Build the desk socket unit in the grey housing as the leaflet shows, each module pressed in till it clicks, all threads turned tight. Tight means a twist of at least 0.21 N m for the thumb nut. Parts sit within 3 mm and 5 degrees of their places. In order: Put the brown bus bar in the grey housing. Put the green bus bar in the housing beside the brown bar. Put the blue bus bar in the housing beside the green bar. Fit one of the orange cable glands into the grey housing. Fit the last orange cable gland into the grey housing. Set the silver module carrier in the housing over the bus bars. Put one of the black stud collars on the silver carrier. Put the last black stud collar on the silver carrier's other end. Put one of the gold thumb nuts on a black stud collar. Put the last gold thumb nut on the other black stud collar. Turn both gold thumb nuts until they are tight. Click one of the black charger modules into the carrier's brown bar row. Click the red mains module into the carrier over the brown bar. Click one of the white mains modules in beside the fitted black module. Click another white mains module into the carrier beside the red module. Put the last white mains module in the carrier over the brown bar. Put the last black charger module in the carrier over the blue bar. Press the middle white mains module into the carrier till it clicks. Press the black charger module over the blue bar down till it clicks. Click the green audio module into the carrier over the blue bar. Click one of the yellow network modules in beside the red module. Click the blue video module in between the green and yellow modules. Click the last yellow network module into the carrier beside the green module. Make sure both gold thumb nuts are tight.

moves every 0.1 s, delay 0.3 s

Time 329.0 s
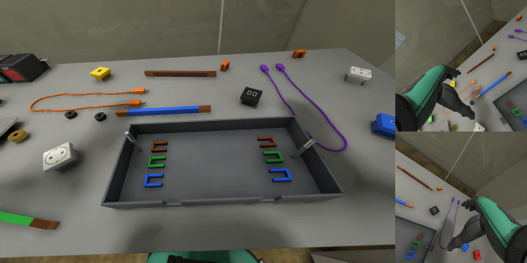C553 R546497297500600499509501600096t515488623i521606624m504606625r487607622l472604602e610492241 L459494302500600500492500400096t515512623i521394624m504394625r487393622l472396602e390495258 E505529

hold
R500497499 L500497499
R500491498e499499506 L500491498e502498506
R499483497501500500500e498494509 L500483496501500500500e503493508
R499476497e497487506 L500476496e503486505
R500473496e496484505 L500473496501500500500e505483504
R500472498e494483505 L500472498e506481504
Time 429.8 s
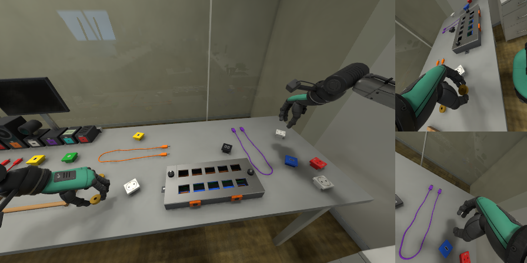C537 R586573360498600501510499600033t515523625i524571625m507571625r490540566l479539560e617537257 L421602302500600500420500440024t515473624i524435626m506434625r490459563l479460557e374529212 E505529

L566493513t501494499i500505499m500502500l501499498
L566494513t500496499i500504499r500499498l500499498
L566494513m500501500r500499500l499500500
L566494513501499499500t500497499i499503499r500499502l500501501
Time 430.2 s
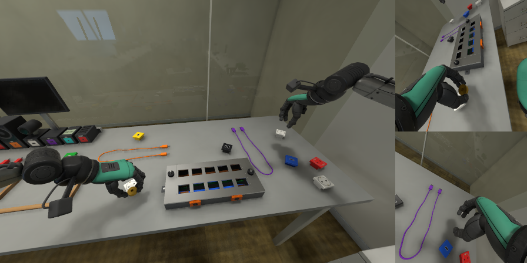C537 R586573360498600501510499600033t515523625i524571625m507571625r490540566l479539560e618537257 L449600307500600501420500440023t515473624i523435626m506434625r490459560l479460554e371533231 E505529

L567494513r500500503l501501502e533517568
L567494513l501501502
L566494513t501497500r500501502l500500502
L566494513501500499500i500502500
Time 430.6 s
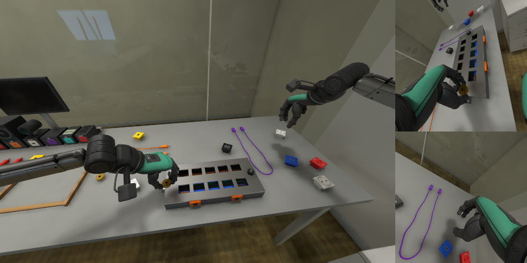C537 R586573360499600501510499600033t515523625i524571625m507571625r490540566l479539560e618537257 L476598312500600501420501440024t515474624i524435625m506434625r490458560l478460554e378543259 E505529

L566494513r500500501l500500501e557508547
L566495513r500500501e560504541
L566495513l501500501e563502534
L566495513e564501527
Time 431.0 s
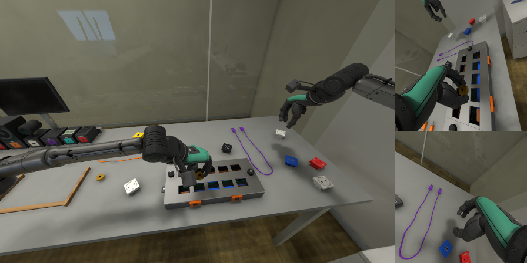C537 R586573360499600501510499600033t515523625i524571625m507571625r490540566l479539560e617537257 L503595318501600502420502440025t515474625i524435626m506434625r490459562l478460556e397549284 E505529

L565495514e564500520
L561499513t500497499r500500501e560500513
L546505510501500499500
L529511507
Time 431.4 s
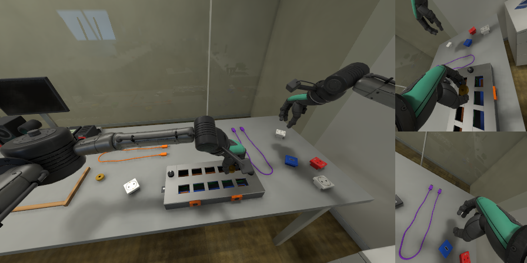C537 R586573360498600501510499600033t515523625i524571625m507571625r490540566l479539560e617537257 L531593323501600502420502440024t516474625i524435626m506434625r490459563l479460557e422550299 E505529

L512510504
L503505502
L499501500501500500500
L499500500
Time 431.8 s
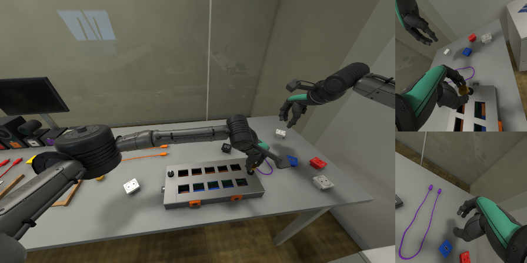C537 R586573360498600501510499600033t515523625i524571625m507571625r490540566l479539560e617537257 L548596327501600502420502440024t515474625i524435626m506434625r491459564l479460557e442551302 E505529

hold
L500502501502500502500
L500504501504500503500
L501506500
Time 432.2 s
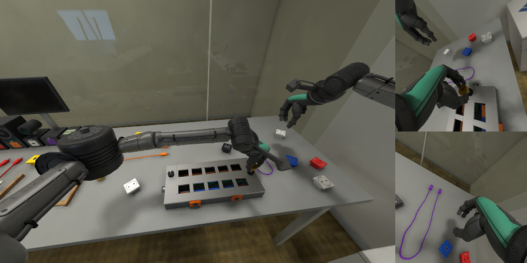C537 R586573360498600501510499600033t515523625i524571625m507571625r490540566l479539560e617537257 L548596327501600503420503440024t515474625i524435626m506434625r491459564l479460557e443551302 E505529

L500507499
L500508499
L499508500
hold
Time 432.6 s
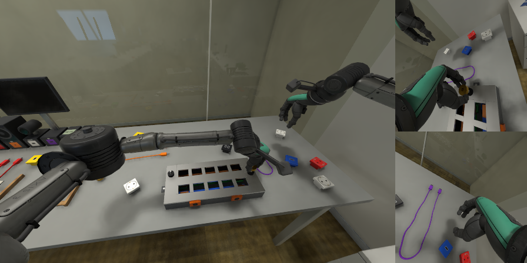C537 R586573360498600501510499600033t515523625i524571625m507571625r490540566l479539560e617537257 L548598327499600506420503440024t515474625i524435626m506434625r491459564l479460557e444551302 E505529

hold
hold
Lt500499500i500501500m500501500
L500500500t500501500i500501500m500501500
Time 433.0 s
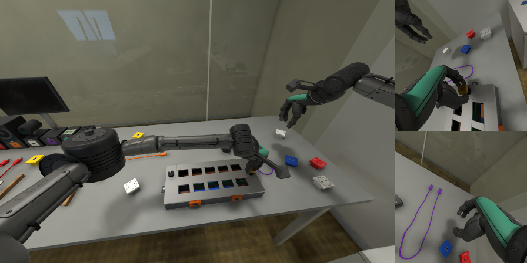C537 R586573360498600501510499600033t515523625i524571625m507571625r490540566l479539560e617537257 L548601327499600506420503440025t515474624i524434626m506434625r491459564l479460557e444553302 E505529

Li500499500m500499500
Lt500502500i500498500m500498500
Lt500502500i500497500m500497500
Lt500503500i500497500m500496500
L500497500t500502500i500496500r500500501l500500501
L499494500i500497499
L497484500499499500500i500499499r500500501l500500502
L492474500497498500500t500501500i500499500m500498500r500500501
L475468501496495499500t500502500i500498500m500497500e478485502
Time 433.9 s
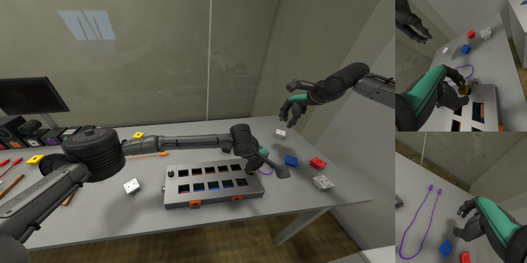C537 R586573360498600501510499600033t515523625i524571625m507571625r490540566l479539560e617537257 L548600327499600506420503440033t515477624i524430626m507429625r491459565l479460558e444552302 E505529

L456471501496492499500m500498500l500501500e460486499
L441481502497489499500t500502500e448491493
L435492501498487500500e444497487
L433501501499486500500e443500482
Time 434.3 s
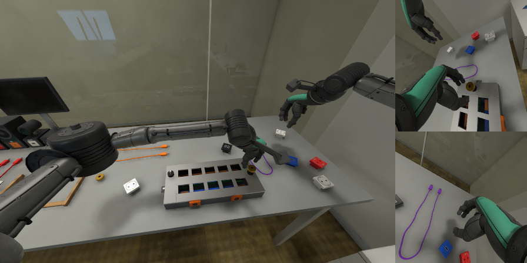C537 R586573360498600501510499600033t515523625i524571625m507571625r490540566l479539560e617537257 L541590327499600503423501436036t515478624i524428626m507427625r491459566l479460559e440549302 E505529

L434505501499487500500e445501477
L434507501499487500500e446500472
L434508500499487501500e449499467
L433509500499486501500e452498463
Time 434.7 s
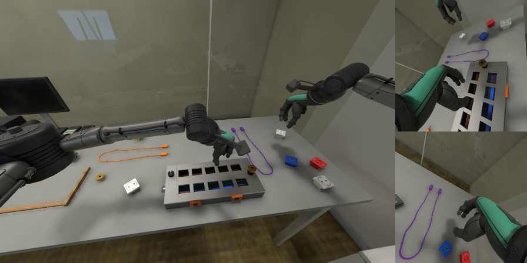C537 R586573360498600501510499600033t515523625i524571625m507571625r490540566l479539560e618537257 L516587328500600501436501424038t515480624i524427625m507427625r491459566l479461559e418546298 E505529

L434508501499486501500e453495459
L434508501500487501500e458493456
L435508500500487501500
L434508500500487500500
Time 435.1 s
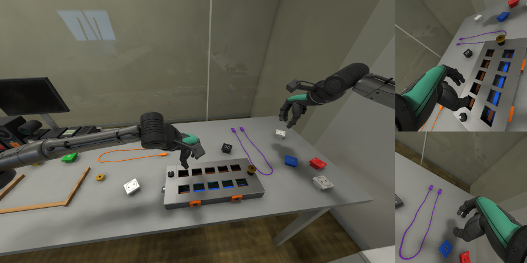C537 R586573360498600501510499600033t515523625i524571625m507571625r490540566l479539560e618537257 L489590328500600500451500413038t515480624i524427625m507427625r491459566l479461559e397547285 E505529

L435508501499487500500
L434508501499487501500
L435508501500487501500
L435507501500487500500
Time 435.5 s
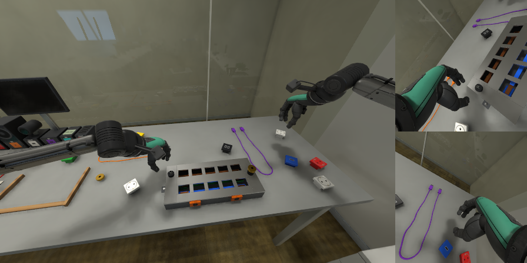C537 R586573360498600501510499600033t515523625i524571625m507571625r490540566l479539560e617537257 L462594328501600500468501405038t515480624i524427625m507427625r491459566l479461559e381543265 E505529

L435507501500487500500
L435507501500486500500
L435508501500486501500e497490469
L436509501500487501500e499494474
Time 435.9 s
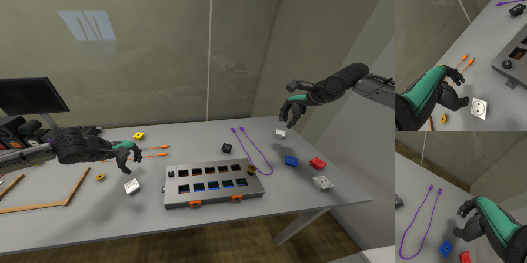C537 R586573360498600501510499600033t515523625i524571625m507571625r490540566l479539560e618537257 L435597329500600500486500401038t515480624i524427625m507427625r491459566l479461559e373538246 E505529

L441511501500488500500
L456515500500491500500
L473517500500495501500
L488511500500498501500
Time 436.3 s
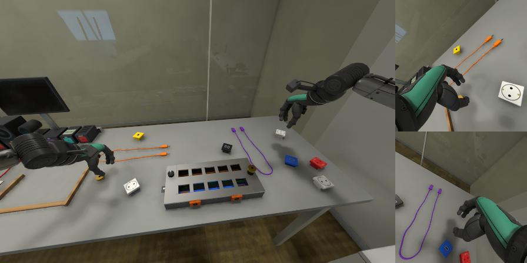C537 R586573360498600501510499600033t515523625i524571625m507571625r490540566l479539560e617537257 L408600329500600500505500400038t515480624i524427625m507427625r491459566l479461559e371533232 E505529

hold
L500500500
hold
hold
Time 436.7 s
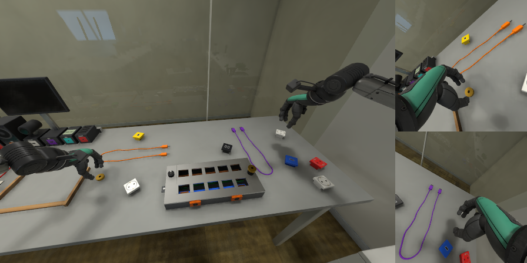C537 R586573360498600501510499600033t515523625i524571625m507571625r490540566l479539560e618537257 L398606329500600500512500401038t515480624i524427625m507427625r491459566l479461559e371532229 E505529

hold
L501509500
L501517500499499499500
L501520500
L500516500
L500512500
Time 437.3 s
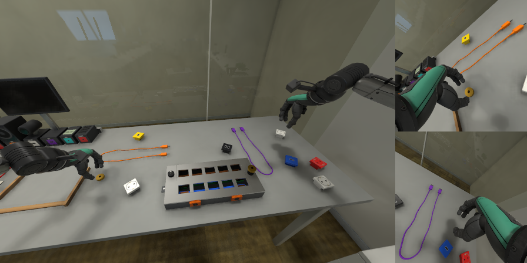C537 R586573360498600501510499600033t515523625i524571625m507571625r490540566l479539560e617537257 L398607329500600500512500401038t515480624i524427625m507427625r491459566l479461559e371533229 E505529

L500508499t500497500i500503500m500503500
L500505499t500495500i500505500m500505500
Lt500495500i500505500m500505500
Lt500495500i500504500m500504500
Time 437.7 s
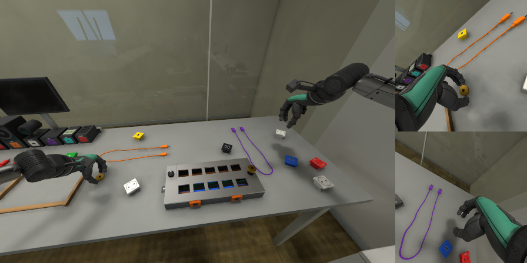C537 R586573360498600501510499600033t515523625i524571625m507571625r490540566l479539560e618537257 L399614329501600499513499401038t515480624i524427625m507427625r491459566l479461559e371534232 E505529

L500500500t500495499i499502499m500503499
Lt501488497i499506499m500506498r499500498l500499498
L500498500t502481494i499509497m499510496r499500497l501500497
L500491500t502481494i499510498m499511496l501499497
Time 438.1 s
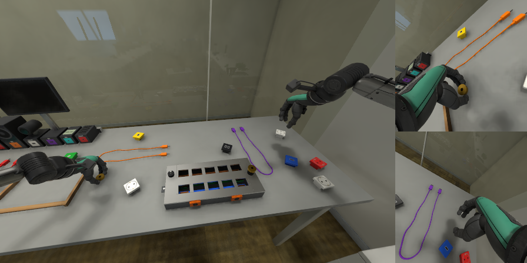C537 R586573360498600501510499600033t515523625i524571625m507571625r490540566l479539560e618537257 L399615329500600499513499401027t515474624i524432625m507432626r491459566l479461559e371534233 E505529

L500483500r500500497l501499497
L500479500r500500497
L500480500t501483495l500500498
L500487500t500486496i499506498m500507497r500499497l500500498
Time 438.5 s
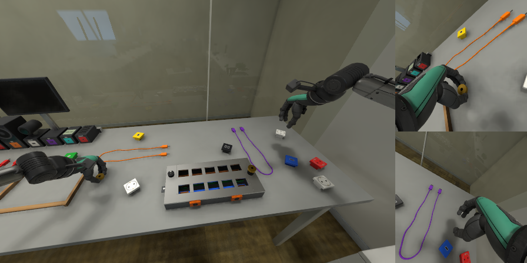C537 R586573360498600501510499600033t515523625i524571625m507571625r490540566l479539560e618537257 L399614329500600499513499401021t516470623i524435625m506434625r490459563l479461557e371534232 E505529

Lt500489497i499504498m500506498l500500498
L500499500t500493498i499502499m500504499r500499497l500499498
Lt500495499m500503499l500499498
L502499500t500493498m500505498r500499498
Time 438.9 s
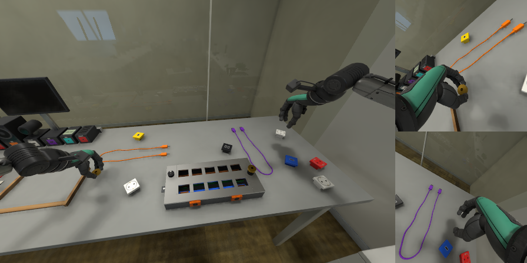C537 R586573360498600501510499600033t515523625i524571625m507571625r490540566l479539560e617537257 L399607329500600499513499401021t516471624i524436625m506434625r490459560l479460554e371532230 E505529

L513497499t500490498i500505499m500506498l500499499
L527494498t500488497m500507498r500499499
L543491498t500486496i499506498
L555488497501500500500t500488497i499505499
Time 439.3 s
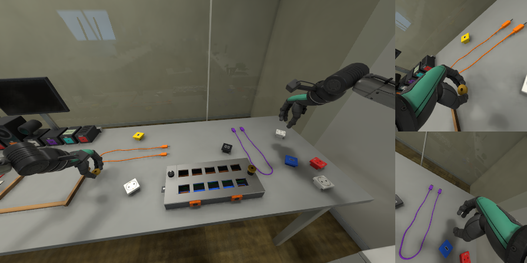C537 R586573360498600501510499600033t515523625i524571625m507571625r490540566l479539560e618537257 L399607329501600499513499401022t515472624i523435625m506434625r490458557l478459551e371532230 E505529

L561487497t500491498i499503499m500505498
L563487496t501494499i500502500
L563487497t500495499i500502500m500503499
L563487497500501499500t500497499i500501500m500502499l501500501
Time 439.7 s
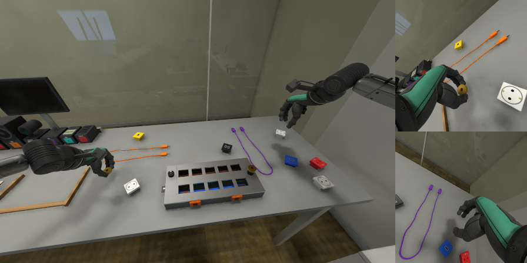C537 R586573360498600501510499600033t515523625i524571625m507571625r490540566l479539560e618537257 L415603329501600500513500401021t515471624i523436625m506434625r490457556l478458551e372534235 E505529

L563486497t500498500i499500500r500500502l501501502e518513552
L564487496t500499500m500502500r500501503
L562488497r500501503l500501503
L558492496m500501500r500501503
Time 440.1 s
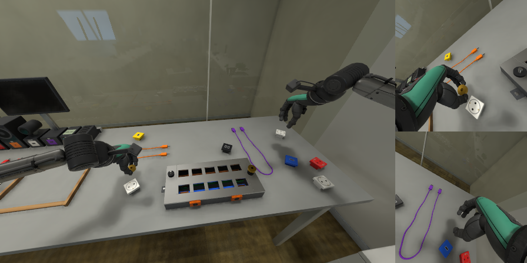C537 R586573360498600501510499600033t515523625i524571625m507571625r490540566l479539560e618537257 L440598327501600500513500401023t515472624i524435625m506433625r490457556l478458551e375540251 E505529

L544500497t500499500i501500500l500501502
L529507498i501499500r500501502l501501502
L513508499r500500502
L504503500501500499500t500497499i500501500m500502499r500500502l501500502
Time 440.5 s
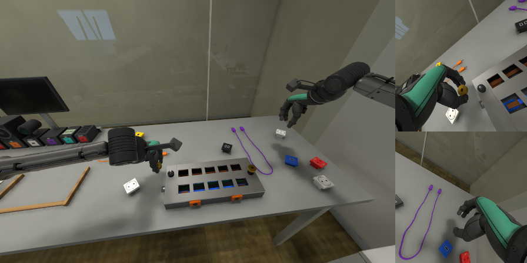C537 R586573360498600501510499600033t515523625i524571625m507571625r490540566l479539560e617537257 L465594326501600500512500401024t515473624i523435625m506434626r490459560l478459554e386545273 E505529

hold
Lt500498500l500500501
L499500500
L499502500498500498500t500497500
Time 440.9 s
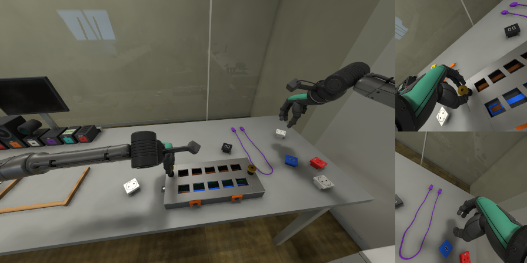C537 R586573360498600501510499600033t515523625i524571625m507571625r490540566l479539560e617537257 L473596326501600501512500401024t515473625i524434625m506433626r490459562l479460556e392548280 E505529

L498505501497500496500t500497499
L498506501
L499507500t500498499
L500508500
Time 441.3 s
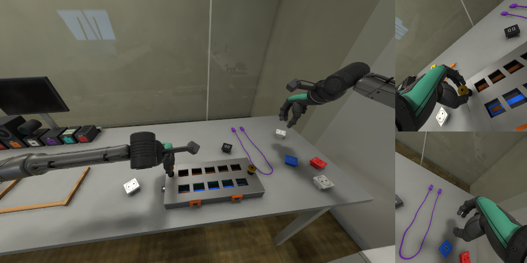C537 R586573360498600501510499600033t515523625i524571625m507571625r490540566l479539560e617537257 L473596326503600500512500401024t515473625i524435625m506434625r490459563l479460557e392548279 E505529

L500508500r500500501
L500505500t500497500i500501500
Lt500494499i500502499m500503499r500500499l500500499
Lt501493498i500503499r500500497l500500498
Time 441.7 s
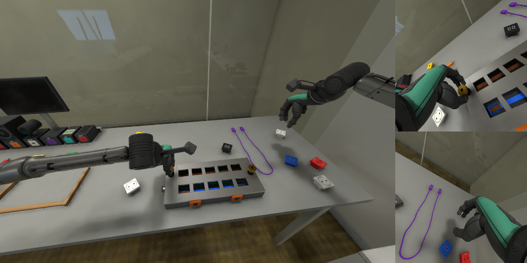C537 R586573360498600501510499600033t515523625i524571625m507571625r490540566l479539560e618537257 L473599326505600498512498401024t515473624i524435625m506434625r490459563l479460557e391549278 E505529

Lt500495499
R499500499500499500500 Lt500497499i499501500m500502500
R495502495500491499500 Lt500493499i499503500m500503500
R490504491500481499500 Lt500491498i499504499m500504499r499499498l501499498
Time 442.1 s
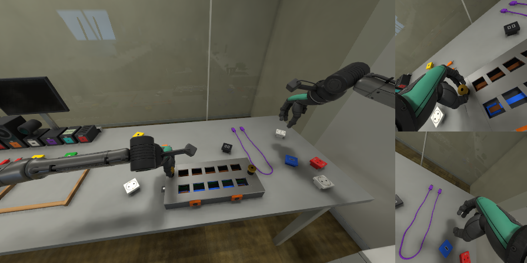C537 R586573360498600501510499600033t515523625i524571625m507571625r490540566l479539560e617537257 L473600326505600499512498401023t515473624i524435625m506434625r490459562l478460556e391550278 E505529

R484507486500470500500 Lt500492498i500503499
R480510481499462500500 Lt500494499m500503499r500499498
R477511479500457500500e503504494 Lt500496499i500502499m500502499l500500499
R477511479500456500500e501504497 Li499501500m500502500r500500501l500500501
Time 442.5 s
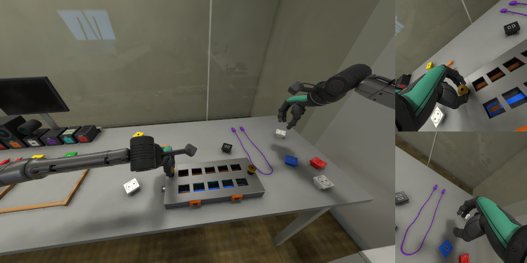C537 R584574358499600501497499600033t515523625i524571625m507571625r490540566l479539560e618538256 L473600326505600499512498401023t515472624i524435625m506434625r490459560l479460555e391550278 E505529

R477511479500456500500 Lt500497500m500501500
R476511478500456500500 Lr500501502l500500502
R476511478500456500500 Lt500498500i500501500r500501502
R476511478499455500500 Lr500501502l501501502
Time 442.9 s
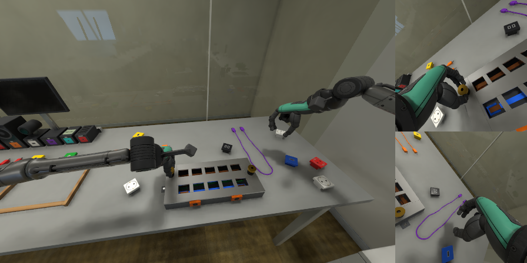C537 R576578350499600500444499583033t515523625i524571625m507571625r490540566l479539560e620540253 L473601326505600499512498401023t515473624i524435625m506434625r490458559l479460553e391550278 E505529

R476511479499455499500 Lr500500502
R475511479500456499500e485505521
R475511478500456500500e483503523 Lr500500501l500500501
R476511478499456500500e481504522
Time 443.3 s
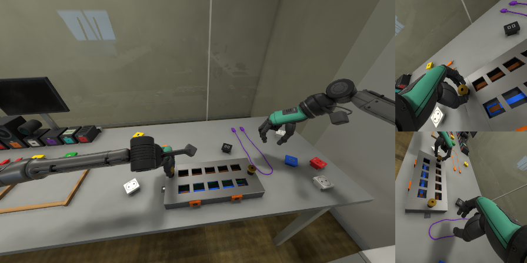C537 R566582341500600500406499534033t515523625i524571625m507571625r490540566l479539560e617544258 L473601326505600499512498401024t515473625i524435625m506434626r490459562l478460556e391550278 E505529

R477513479499456500500e480506521 Lr500500501
R478515480500459499500
R483518484500468499500
R488517489500478500500
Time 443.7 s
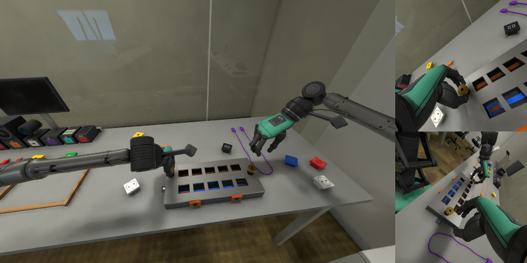C537 R556587333499600501404500473033t515523625i524571625m507571625r490540566l479539560e610546266 L473601326505600499512498401024t515473625i524435626m506434626r490459563l479460557e391550278 E505529

R494512494499489500500
hold
hold
R500499500500500500500
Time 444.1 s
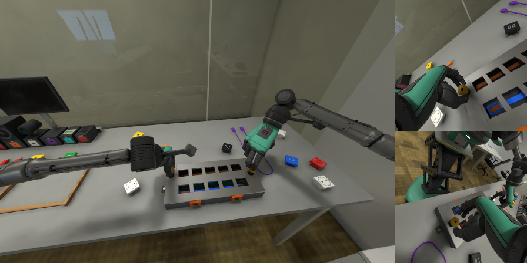C537 R549594326499600501427500432033t515523625i524571625m507571625r490540566l479539560e604549272 L473601326505600498512498401024t515473625i524435626m506434626r490459564l479460557e391550278 E505529

R500500500
R500504502
R499509503499500500500
R499512503
R500512501t500504500i500498500m500498500
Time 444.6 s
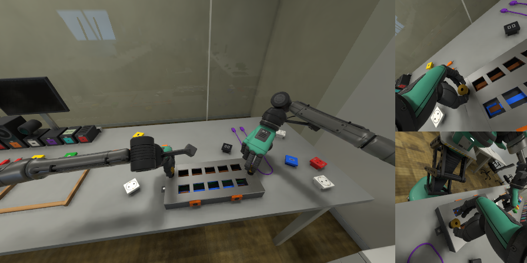C537 R549595325499600500429500430033t515523625i524571625m507571625r490540566l479539560e603549273 L473601326505600499512498401024t515473625i524435626m506434626r490459564l479460557e391550278 E505529

R500509500t500506500i500495500m500496500
R500505500m500496500
R500502500i500496500m500496500
R500501500500501500500t501510497i499497499m500497499r500500499l500500499 L500500500500502500500t500496499l500500501
